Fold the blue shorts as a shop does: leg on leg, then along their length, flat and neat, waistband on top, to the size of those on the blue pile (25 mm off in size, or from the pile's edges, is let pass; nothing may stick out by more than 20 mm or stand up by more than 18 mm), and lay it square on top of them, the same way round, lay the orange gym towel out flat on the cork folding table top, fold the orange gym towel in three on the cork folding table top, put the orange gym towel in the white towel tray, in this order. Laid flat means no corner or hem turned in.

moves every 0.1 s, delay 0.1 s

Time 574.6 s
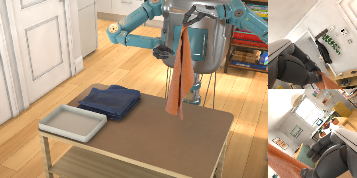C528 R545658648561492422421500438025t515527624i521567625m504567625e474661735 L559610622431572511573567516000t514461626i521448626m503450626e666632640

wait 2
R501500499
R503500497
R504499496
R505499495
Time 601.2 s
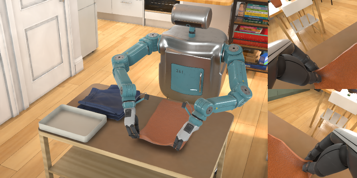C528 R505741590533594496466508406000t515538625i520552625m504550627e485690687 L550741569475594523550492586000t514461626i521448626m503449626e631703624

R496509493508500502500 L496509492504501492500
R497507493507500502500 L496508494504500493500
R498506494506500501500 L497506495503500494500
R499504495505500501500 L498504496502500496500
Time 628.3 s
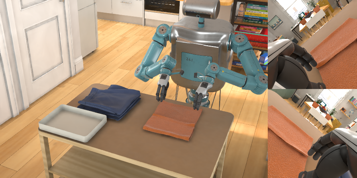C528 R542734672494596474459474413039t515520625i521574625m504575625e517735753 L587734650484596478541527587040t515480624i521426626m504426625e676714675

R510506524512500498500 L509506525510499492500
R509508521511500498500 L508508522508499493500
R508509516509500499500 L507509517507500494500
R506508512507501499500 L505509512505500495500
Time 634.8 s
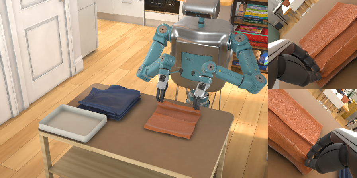C528 R541736673500600499457499410000t516548623i521564624m504560625e518730746 L587736651498600500543501590000t516457624i521442625m504444625e668711672

R493485485500500498500e491483488 L494485485
R494485485e497486488 L494485484501500501500
R494485484e495484489 L494485484
R494486484499500499500e492481490 L494485484501500501500
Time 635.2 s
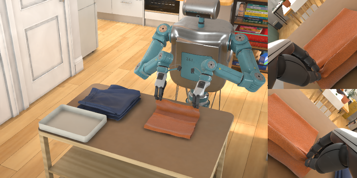C528 R539730667502600499458500409000t516548623i521564624m504560625e516724742 L585730645497600501543500590000t516457624i521442625m504444625e666708670

R493486484500500498500e493482490 L493486484
R493487484e495481489 L493487484501500500500
R493487483501500499500e494479490 L493487483502500500500
R492487484501500499500e497480490 L493487483
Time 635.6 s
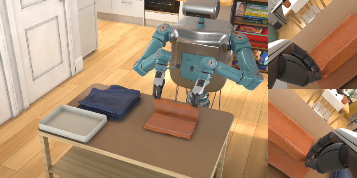C528 R535724659504600500458502409000t516548623i521564624m504560625e513714736 L581724638497600504543498590000t516457624i521442625m504444625e661703668

R493489486e500485492 L494489485501500500500
R495491487500500499500e498486494 L495491488
R496494490500500499500e496487496 L497494491
R497495493e496490497 L498496493501500500500
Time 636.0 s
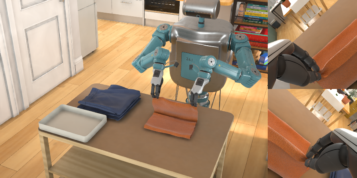C528 R533720654505600501458503410000t516548623i521564624m504560625e512708733 L579720633497600505543497590000t516457624i521442625m504444625e658700668

Re498494499 L499498496
hold
hold
hold
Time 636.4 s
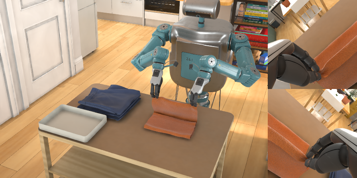C528 R533719653506600501458503410000t516548623i521564624m504560625e511705732 L579719631497600506543496590000t516457624i521442625m504444625e657698667

hold
L500500500
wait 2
L500500501 B501500500
R501500502 L501500502 B502500500
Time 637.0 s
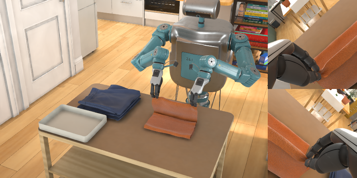C528 R533719653506600501458503409000t516548623i521564624m504560625e511706732 L579719631497600506543496590000t516457624i521442625m504444625e657699667

R501500504 L502501503 B504500500
R502500505 L502500505 B506500500
R503501507 L503500507 B508500500
R504501509 L504500508 B509500500
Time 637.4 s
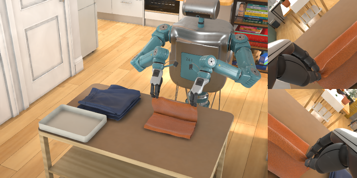C528 R533719653506600500458503409000t516548623i521564624m504560625e510706731 L579719631497600505543496590000t516457624i521442625m504444625e657699666

R505500510 L505500510 B511500500
R505500511 L505500511 B512500500
R506500512 L506501512 B513500500
R506500513 L506500514 B514500500
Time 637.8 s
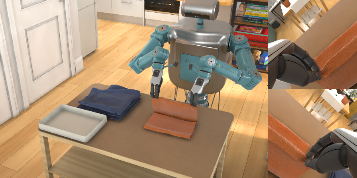C528 R532719653506600500458503409000t516548623i521564624m504560625e508708729 L579719631497600505543496590000t516457624i521442625m504444625e657700662

R506500514 L507500514 B515500500
R507500514 L507500514 B515500500
R507500515 L507500514 B516500500
R507500515 L507500515500500500500 B516499500
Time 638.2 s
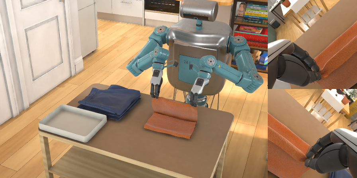C528 R533719653506600500458503409000t516548623i521564624m504560625e503711723 L579719631497600505543497590000t516457624i521442625m504444625e657702655

R506501514 L506500514e507500500 B515499501
R506500514 L506500514 B515500501
R507499514 L506499514 B514500500
R506500512 L506501512 B513500500
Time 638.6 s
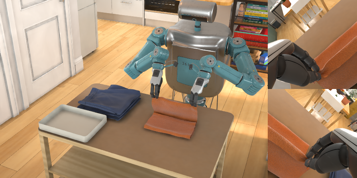C528 R533719653506600500458503409000t516548623i521564624m504560625e500713719 L579719631497600505543497590000t516457624i521442625m504444625e657703649

R505500511 L505500512 B512500500
R505500510 L505500510 B511500500
R505500509e497500502 L505500508 B510500500
R503500508501500500500e495497502 L503500508 B508500500
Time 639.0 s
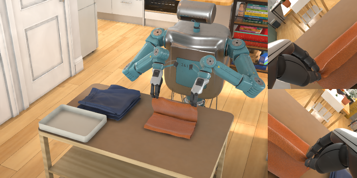C528 R533719653506600500458503409000t516548623i521564624m504560625e499714716 L579719631497600505543497590000t516457624i521442625m504444625e657703646

R502500506e495496501 L502500506 B506500500
R502500503e497497501 L502500504 B504500500
R501500502e498499500
hold
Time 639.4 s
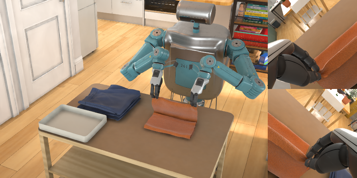C528 R533719653506600501458503409000t516548623i521564624m504560625e495713714 L579719631497600505543497590000t516457624i521442625m504444625e656704644

L500500501
hold
hold
L500500500
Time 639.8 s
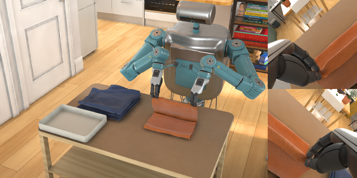C528 R533719653506600501458503409000t516548623i521564624m504560625e495713714 L579719631497600505543497590000t516457624i521442625m504444625e656704644

hold
hold
hold
R499502498501500500500 L499502498501500500500
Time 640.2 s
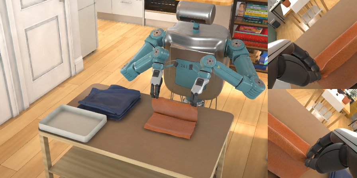C528 R533719653506600501458504409000t516548623i521564624m504560625e495713714 L579719631497600505543497590000t516457624i521442625m504444625e656704644

R498504495502500499500e496495500 L498504496502500499500e501495499
R497506493502500499500e494493501 L497507493503500499500e501493498
R495508491503500498500e495494501 L496508490503500499500e500494498
R495511488504500498500e495493500 L495511488504500498500e497497499
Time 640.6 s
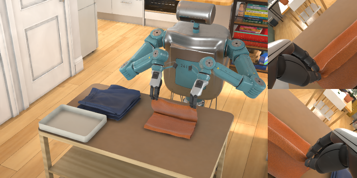C528 R532721651507600504458506410000t516548623i521564624m504560625e494711714 L578721629498600509543493590000t516457624i521442625m504444625e656702643

R494513486505500497500e495490499 L494512486505500498500
R493513485505500497500e498493498 L494513485505500498500
R493514485505500497500 L494514485505499497500
R494514485505500497500 L493515485505499497500
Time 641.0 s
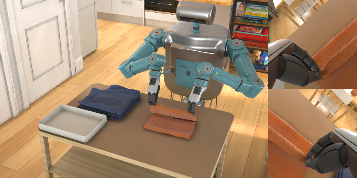C528 R529727645511599512458515410000t516548623i521564624m504560625e493708713 L576727624502599516542485589000t516457624i521442625m504444625e654702643

R494514486505500498500 L493514485505500498500
R494514486505500498500 L494514486505500498500
R494514486505500497500 L494514486505500498500
R494514485505500497500 L494514486505500498500
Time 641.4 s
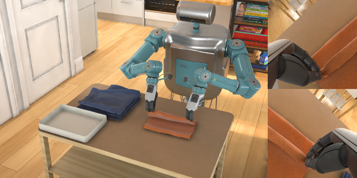C528 R527733639515597521459525412000t516548623i521564624m504560625e496708710 L573733617506597525541475588000t516457624i521442625m504444625e648703643

R493514486505501498500 L494514486505500498500
R495513488504500498500 L495513488504500498500
R496511490503500498500 L496511490504500498500
R497508493502500499500 L497508492
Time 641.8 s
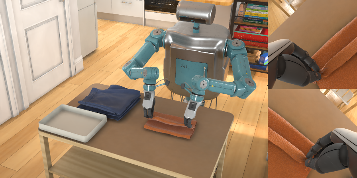C528 R524739634519594527460533414000t516548623i521564624m504560625e500707707 L571739612509594532540467586000t516457624i521442625m504444625e643703643

R497505495502500500500 L497505495502500499500
R498503497 L499503497
R500501499 L500501499
hold
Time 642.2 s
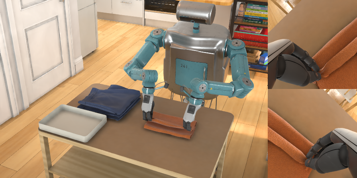C528 R523740632519594529460534415000t516548623i521564624m504560625e501706706 L570740611510594534540465585000t516457624i521442625m504444625e641702643

hold
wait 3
L500500501
hold
hold
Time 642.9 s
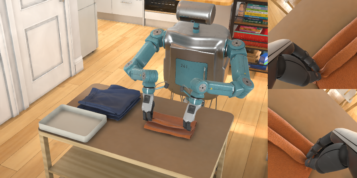C528 R524740632519594529460534415000t516548623i521564624m504560625e501706706 L570740611510594533540466585000t516457624i521442625m504444625e641702643

hold
Rt500505497i500497499m500499499 Lt500490496i499504498m500503498
Rt499493500i500501500m500503500 Lt500502499i500498500m500496500
Rt499480502i500505502m500509501 L500500499t500515500i500491500m500488500
Rt499476502i500506502m500510501 Lt499520501i500489501m500486501
Ri500505501
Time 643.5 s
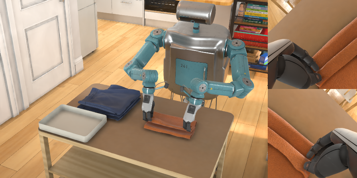C528 R524740632519594529460534415020t515532624i521568626m504567625e501706706 L570740611510594533540466585019t515468624i521434625m504434625e641702643

hold
Lt500503500
hold
hold
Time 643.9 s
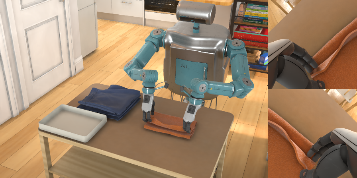C528 R524740632519594529460534415031t515524624i521570625m504570625e501706706 L570740611510594533540466585032t515477625i521430625m504429626e641702643

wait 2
R499500499 L499500499
R499500498
R499500498 L499500498
R499500498 L499500498
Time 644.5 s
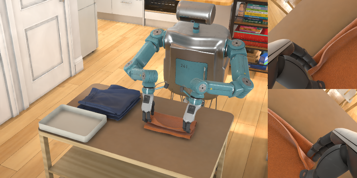C528 R523740632519594529460534415031t515524624i521570625m504570625e501706706 L570740610510594533540466585032t515477625i521430625m504429626e641702643

R499500498 L499500498
R499501498 L499500498
R499501498 L499500498
R499500498 L499500498
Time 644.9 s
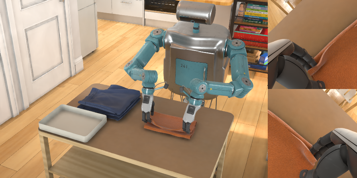C528 R523740631519594529460534415031t515524624i521570625m504570625e501705705 L569740610510594533540465585032t515477625i521430625m504429626e640702643

R499500498 L499501498
L500501498
L500500499
R500500499
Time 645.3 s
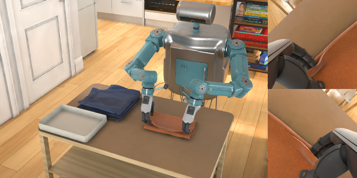C528 R523741630519594529460534415031t515524624i521570625m504570625e502705705 L569741609510594533540465585032t515477625i521430625m504429626e639702643

hold
hold
hold
R499500499 L499500498
R498499497499500500500 L498500496499500500500
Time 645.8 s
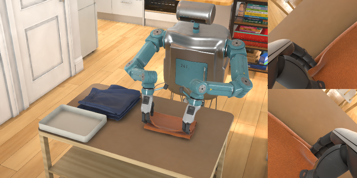C528 R523741630519594529460534415031t515524624i521570625m504570625e502705705 L569741609510594533540466585032t515477625i521430625m504429626e639702643

R497499494 L497499494
R496499492499500500500 L497498492499500501500
R496498490498500501500 L496498490498500501500
R495497489 L495498489498500501500
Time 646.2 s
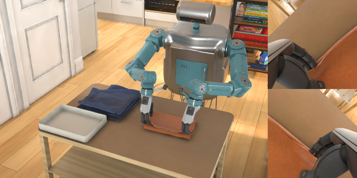C528 R521740628519594528460533415031t515524624i521570625m504570625e503704704 L568740606509594532540467585032t515477625i521430625m504429626e638701643

R494498488497500501500 L494498488497500501500
R494498488496500502500 L494498488496500502500
R495497488495500502500 L494497488496500502500
R495496488495500502500 L495496489495500502500
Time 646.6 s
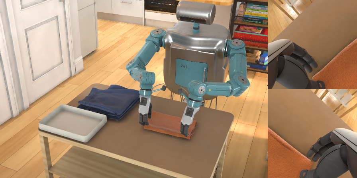C528 R519739622516596523460528413031t515524624i521570625m504570625e504701702 L565739601507596528541472587032t515477625i521430625m504429626e634699643

R495495490494500503500 L496495490494500503500
R497493493493500503500 L497493493493500503500
R498490496493501503500 L498490495493500503500
R499487498494501503500 L499487498494500503500
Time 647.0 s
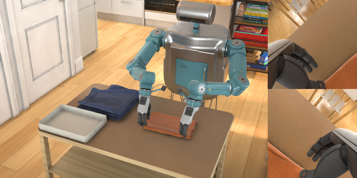C528 R517737618513598515459519411031t515524624i521570625m504570625e503701702 L563737596504598519542481589032t515477625i521430625m504429626e635699643

R500486500496500502500 L500486500495500503500
R500487500496500502500 L500487500496500502500
R500488500 L500488500497500501500
R500490500498500501500 L500490500498500501500
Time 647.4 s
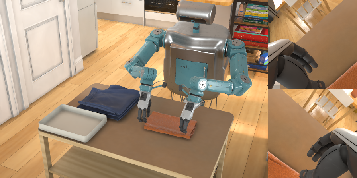C528 R517732618510599508458512410031t515524624i521570625m504570625e502701703 L563732596500599513542488590032t515477625i521430625m504429626e638698642

R500492500498500501500 L500492500
R500495500 L500495500499500501500
hold
R500499500
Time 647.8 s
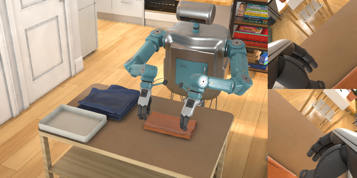C528 R517728618508599506457509410031t515524624i521570625m504570625e501700703 L563728596499599511542491590032t515477625i521430625m504429626e638697642

L500500500
hold
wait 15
R501501501t500497500i500502500m500502500 L501501502t500502500i500498500m500499500
R502503503t500493500i500507500m500507500 L502502504500500499500t500507500i500493500m500493500e504499499
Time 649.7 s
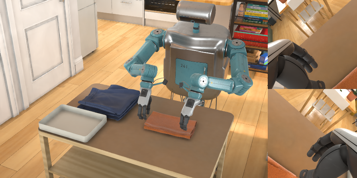C528 R517728618508599506457509410032t515524624i521570625m504570625e501700703 L563728596499599510542491590032t515477625i521430625m504429626e638697642

R503505504t500493500e496501503 L503504506i500493500
R504506505501499501500e496502503 L503506507500500499500
R505507506 L504508510500500498500
R505510507501500501500 L505510511
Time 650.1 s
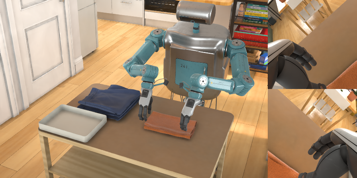C528 R518730619507600506458509410045t515517624i521577626m504577625e500701704 L564730599500599510542491590045t515483625i521423625m504423626e640698642

R505511507501500502500 L505511510500500498500
R505512507502500502500 L504513509
R504514505 L503514508500500498500
R503516504501500501500 L502515506
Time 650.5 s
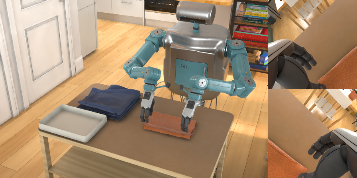C528 R520735622505600508458510410046t515516624i521577626m504577625e500704705 L566735603503599510542490590046t515483625i521423625m504422626e643701642

R502516502501500501500 L501516503500500499500
R501516501 L501517502
R501516501 L501516501
R500516501 L500516501
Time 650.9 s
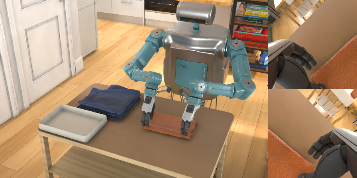C528 R521742623504599509458510410046t515516624i521577626m504577625e501707706 L567742604504599510542489590046t515483625i521423625m504422626e644705644

R500514501 L500514500
R500512500 L500511500
R500509500 L500509500
R500507500 L500507500
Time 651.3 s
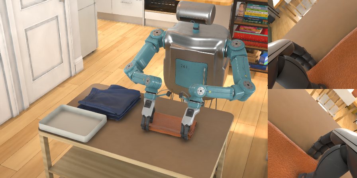C528 R521747624504599509458510410046t515516624i521577626m504577625e501710708 L567747604504599510542489590046t515483625i521423625m504422626e644707645

hold
Lt501500500
hold
Rt501500500
Lm501500499
Rt501504500i500497500m500497500 Lt501497500i500503500m501504499
Rt500505500i500495500m500495500 Lt500495500i500505500m500505500
